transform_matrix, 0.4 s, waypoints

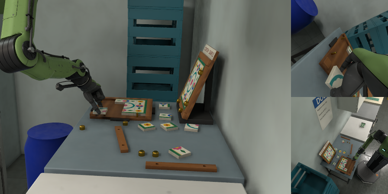R 289 -273 894, 21 -40 -89, 89 47 0, 30, tips 15 15 124, 14 76 125, 6 44 63, -10 42 56. Base. Camera -647 -992 1283, 85 46 -27, 48 -87 3
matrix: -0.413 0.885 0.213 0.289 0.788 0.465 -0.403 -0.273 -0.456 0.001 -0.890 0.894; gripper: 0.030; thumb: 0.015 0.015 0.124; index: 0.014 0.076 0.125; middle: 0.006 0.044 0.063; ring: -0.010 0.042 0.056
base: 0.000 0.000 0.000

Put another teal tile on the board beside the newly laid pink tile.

matrix: -0.380 0.900 0.215 0.413 0.784 0.436 -0.441 -0.255 -0.490 0.001 -0.872 0.899; gripper: 0.015; thumb: 0.016 0.038 0.120; index: 0.017 0.054 0.120; ring: -0.011 0.043 0.056
